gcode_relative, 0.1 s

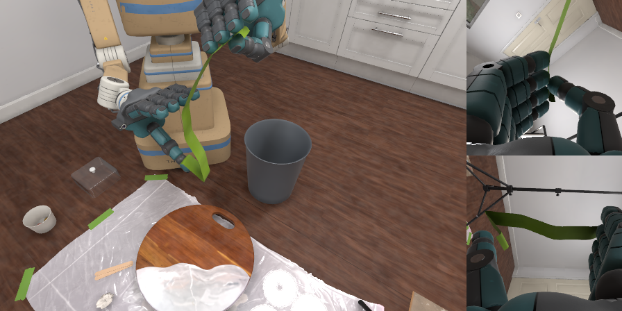R 772 47 697, 75 67 -1, 0 2 100, 156, tips 0 -96 181, 43 93 183, 14 93 183, -14 93 183, -43 93 183. L 814 160 936, 88 -47 0, 31 58 -75, 0, tips 0 18 179, 43 -3 178, 14 -3 178, -14 -3 178, -43 -3 178. Camera 1235 99 1095, -69 11 -72, 15 99 0

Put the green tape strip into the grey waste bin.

T1 G91 G1 X0.4 Y0.3 Z-16.2
T2 G91 G1 X-1.4 Y-2.9 Z6.7 A0.7 B-0.7 C-0.1 S0.0
T2 M100 (index) 0.0 -10.3 5.7
T2 M100 (middle) 0.0 -10.3 5.7
T2 M100 (ring) 0.0 -10.3 5.7
T2 M100 (little) 0.0 -10.3 5.7
